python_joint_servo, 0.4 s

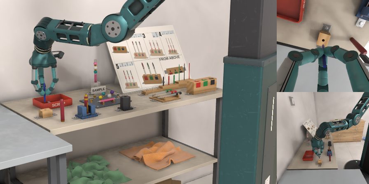R joints -12 39 55 -30 -67 -129, 634 65 98, 0 0 -100, -83 55 0, 0, tips 0 -7 151, 8 5 152, -8 5 151. Torso joints 714. Base. Camera -514 1266 504, 51 -82 -24, -85 -53 0
arm.servo_j([-0.209, 0.678, 0.966, -0.524, -1.164, -2.259])
arm.gripper.move(0.000)
arm.move_thumb(0.000, -0.007, 0.151)
arm.move_index(0.008, 0.005, 0.152)
arm.move_middle(-0.008, 0.005, 0.151)
torso.move(0.714)
base.move(0.000, 0.000, 0.000)

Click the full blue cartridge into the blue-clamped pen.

arm.servo_j([-0.180, 0.565, 1.376, -0.483, -1.429, -2.405])
arm.gripper.move(0.004)
arm.move_thumb(0.000, 0.007, 0.143)
arm.move_index(-0.011, -0.006, 0.138)
arm.move_middle(0.010, -0.006, 0.138)
